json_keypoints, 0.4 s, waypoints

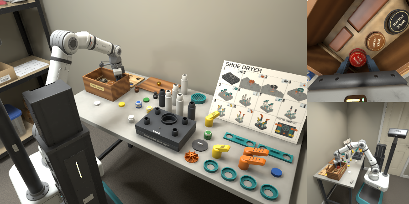R 259 -511 53, 0 -1 -100, 90 -44 1, 50. Base. Camera -858 154 752, 64 -54 -55, -67 -74 -4
{"arm": {"points": [259.1, -510.2, 173.4, 227.9, -495.4, 53.2, 291.0, -526.5, 53.6]}, "base": [0.0, 0.0, 0.000]}

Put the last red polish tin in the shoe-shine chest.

{"arm": {"points": [259.1, -510.0, 165.2, 232.9, -497.7, 45.0, 286.1, -524.2, 45.4]}}
